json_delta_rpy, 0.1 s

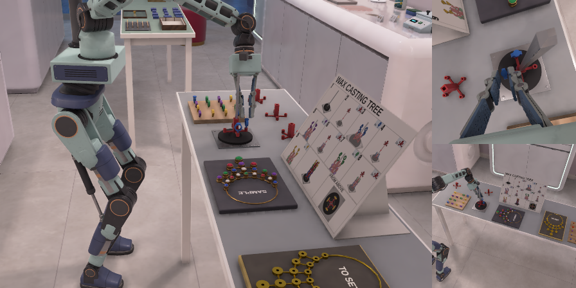R 590 -332 92, 8 -42 -90, -98 -20 1, 18. Base. Camera 516 -1766 658, -1 90 -43, 100 3 3

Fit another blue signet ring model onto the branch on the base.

{"arm": {"position": {"x": -1.6, "y": 12.0, "z": 3.0}}}
